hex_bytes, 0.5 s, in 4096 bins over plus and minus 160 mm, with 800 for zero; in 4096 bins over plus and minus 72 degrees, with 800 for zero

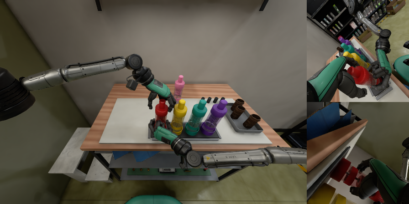R 37 424 321, 0 12 99, -100 1 0, 50, tips 16 15 124, 22 80 125, 6 79 125, -10 43 56, -22 41 51. L 31 329 328, 0 100 0, -100 0 10, 70, tips 15 -5 125, 24 -89 125, 7 -89 125, -9 -40 66, -21 -39 60. Base. Head 0 38. Camera 521, 0 67 75, 100 0 0

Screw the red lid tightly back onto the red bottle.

800800800800800800A258008008008008008007FB80C7FE8008008008008008007FA7EF80B7F88002BA462800800800800800800800800800800800800800800800800800800800800
